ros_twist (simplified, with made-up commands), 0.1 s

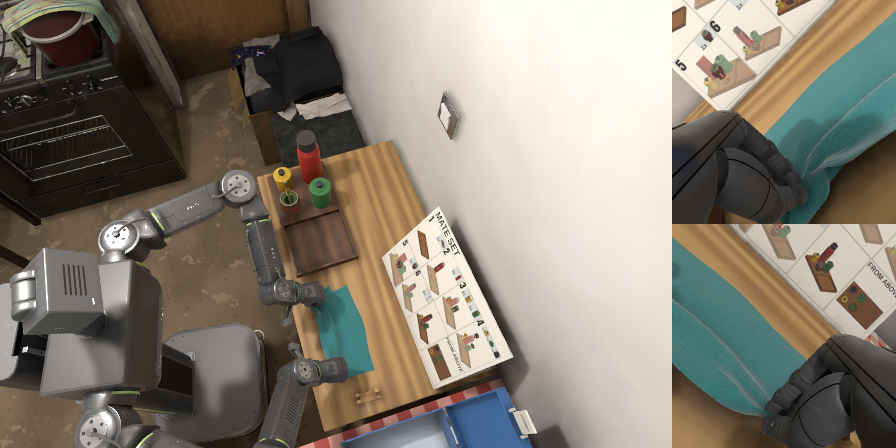R 538 -112 29, 1 0 -100, 99 13 1, 0, tips 13 26 104, 17 37 104, 3 36 105, -10 38 102, -23 40 92. L 509 83 31, 1 1 -100, -99 -13 -1, 0, tips 16 -30 104, 16 -42 105, 7 -41 106, -10 -38 102, -24 -40 92. Base. Camera 564 -289 1300, 3 44 -90, 99 -14 -4

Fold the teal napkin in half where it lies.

right_twist: {linear: {x: -0.021, y: -0.003, z: -0.003}, angular: {x: 0.00, y: 0.00, z: 0.00}}
right_gripper: {position: 0.000}
right_thumb: {thumb_x: -0.010, thumb_y: -0.109, thumb_z: 0.035}
right_index: {index_x: 0.007, index_y: 0.126, index_z: 0.039}
right_middle: {middle_x: -0.005, middle_y: 0.111, middle_z: 0.025}
right_ring: {ring_x: -0.005, ring_y: 0.080, ring_z: 0.005}
right_little: {little_x: -0.015, little_y: 0.085, little_z: 0.005}
left_twist: {linear: {x: -0.022, y: -0.001, z: -0.003}, angular: {x: 0.00, y: 0.00, z: 0.00}}
left_gripper: {position: 0.000}
left_thumb: {thumb_x: -0.014, thumb_y: 0.120, thumb_z: 0.038}
left_index: {index_x: 0.005, index_y: -0.111, index_z: 0.026}
left_middle: {middle_x: -0.005, middle_y: -0.095, middle_z: 0.025}
left_ring: {ring_x: -0.010, ring_y: -0.090, ring_z: 0.010}
left_little: {little_x: -0.011, little_y: -0.090, little_z: 0.010}
cmd_vel: {linear: {x: 0.000, y: 0.000}, angular: {z: 0.00}}
